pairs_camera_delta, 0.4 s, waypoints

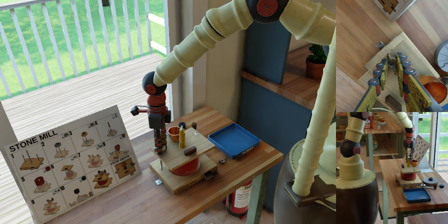R -29 135 1122, 5 82 56, 9 -57 82, 18. Camera 892, -5 -82 -56

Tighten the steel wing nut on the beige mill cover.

position x=-1 y=+0 z=-1 rotation rx=-0.1 ry=-0.5 rz=+0.5 grip=+36
